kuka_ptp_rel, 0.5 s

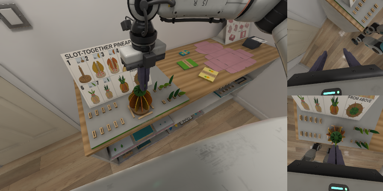R joints 110 33 -96 107 -73 90 63, 410 -110 230, 0 0 -100, 18 -98 0, 2. L joints -12 126 14 88 125 -91 -28, 407 472 332, 0 0 -100, -57 -82 0, 70. Torso joints 370. Base. Head -18 52. Camera 142 -23 532, 59 -19 -79, -31 -95 0

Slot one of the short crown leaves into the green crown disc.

R: PTP_REL {A1 -0.54, A2 0.00, A3 -0.35, A4 0.28, A5 -0.61, A6 -0.55, A7 0.18}
R: GRIP(0.0)
L: PTP_REL {A1 -0.09, A2 0.03, A3 0.03, A4 -0.06, A5 0.02, A6 0.01, A7 -0.02}
